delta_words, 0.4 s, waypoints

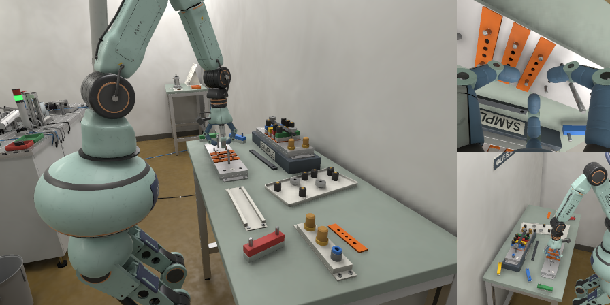R -40 336 968, 2 100 -3, -16 3 99, 39, tips 0 -27 133, 23 13 133, -24 14 133. Base. Camera 390, -2 35 94, 100 4 0

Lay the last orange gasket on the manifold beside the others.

R right 37 up 48 near 65 cw 39t500500500i500500500m500500500
